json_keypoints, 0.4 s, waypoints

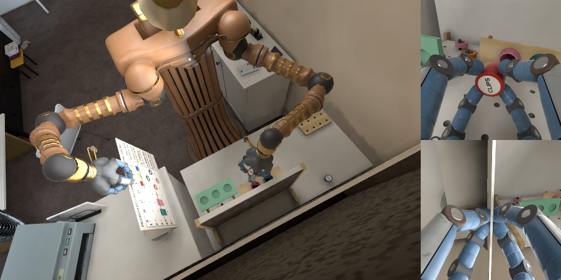R 440 -496 1350, 1 21 -98, 75 65 15, 3, tips 0 -11 178, 12 0 178, 0 12 178, -11 0 178. L 622 -21 1109, 3 -31 -95, -71 66 -24, 37, tips 0 28 179, 27 1 179, 0 -29 179, -29 0 178. Base. Camera 854 -187 2141, -43 7 -90, 48 86 -17
{"right": {"points": [439.0, -521.7, 1467.6, 431.6, -503.6, 1348.7, 448.6, -488.8, 1352.1], "thumb": [0.0, -10.6, 178.2], "index": [12.2, 0.2, 178.1], "middle": [0.3, 11.7, 178.5], "ring": [-11.0, -0.4, 178.0]}, "left": {"points": [618.4, 16.5, 1223.1, 602.0, -2.3, 1102.3, 642.5, -39.9, 1116.1], "thumb": [0.0, 27.8, 178.9], "index": [27.4, 0.5, 178.6], "middle": [-0.4, -28.7, 178.7], "ring": [-29.1, 0.4, 178.2]}, "base": [0.0, 0.0, 0.000]}

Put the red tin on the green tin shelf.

{"right": {"points": [438.7, -521.9, 1468.7, 432.5, -502.7, 1350.0, 447.4, -489.7, 1353.0], "thumb": [2.0, 6.3, 167.4], "index": [-7.7, -10.8, 164.3], "middle": [-10.6, -7.4, 165.7], "ring": [9.1, 6.6, 164.9]}, "left": {"points": [623.1, -87.8, 1245.9, 609.0, -103.4, 1125.9, 632.1, -137.3, 1134.9], "thumb": [0.0, 22.2, 176.6], "index": [19.9, 0.3, 175.3], "middle": [-0.3, -19.0, 174.5], "ring": [-21.0, -0.5, 174.4]}}
